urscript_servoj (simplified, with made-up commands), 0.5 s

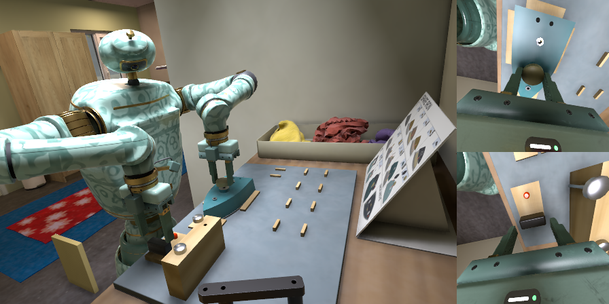R joints 123 71 -115 132 -119 97 -60, 397 -300 883, 1 0 -100, 100 0 1, 68. L joints 113 5 -99 96 129 -97 29, 438 -49 903, -1 0 -100, 100 -1 -1, 42. Torso joints 226. Base. Camera 824 -659 1226, -48 82 -31, 88 46 -13
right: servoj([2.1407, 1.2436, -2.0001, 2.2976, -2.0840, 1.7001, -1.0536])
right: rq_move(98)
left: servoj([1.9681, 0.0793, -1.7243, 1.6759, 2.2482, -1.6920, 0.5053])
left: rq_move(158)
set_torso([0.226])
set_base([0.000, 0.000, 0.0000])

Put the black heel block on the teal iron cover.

right: servoj([2.1106, 1.2281, -2.0761, 2.2889, -2.1147, 1.5993, -1.0073])
left: servoj([1.9471, 0.0769, -1.7250, 1.6789, 2.2221, -1.6991, 0.5184])
left: rq_move(178)
set_torso([0.224])
set_base([0.000, 0.000, -0.0004])
